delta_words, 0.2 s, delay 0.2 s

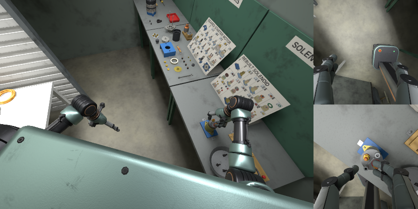R 344 722 305, -11 99 8, 82 14 -56, 32, tips 0 -25 146, 12 24 147, -12 24 147. L -287 681 256, 0 100 0, 97 0 -25, 126, tips 0 75 145, 12 -74 147, -12 -74 147. Base. Camera 1660, 0 86 50, 100 0 0

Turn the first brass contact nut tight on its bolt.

R right 15 away 8 cw 42 open 3t500500500i500503501m500503501 L right 0 tipaway 0 B500500500
